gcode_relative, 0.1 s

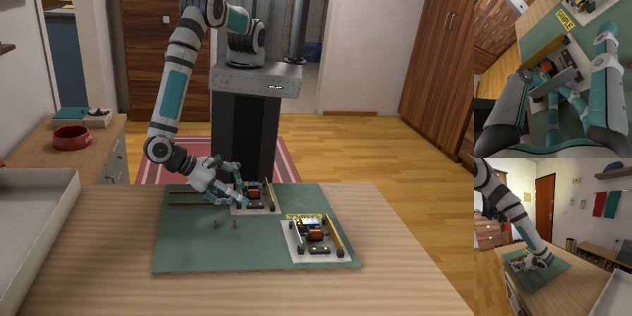R 562 82 42, -24 81 -54, 15 -52 -84, 24, tips 0 -21 146, 98 -32 141, 11 16 146, -11 16 146, -99 -32 141. Base. Camera 1459 221 618, -88 -14 -46, -18 98 4

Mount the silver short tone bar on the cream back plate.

G91 G1 X0.0 Y0.0 Z0.0 A0.0 B0.0 C0.0 S25.1
M100 (thumb) 0.0 -1.1 0.0
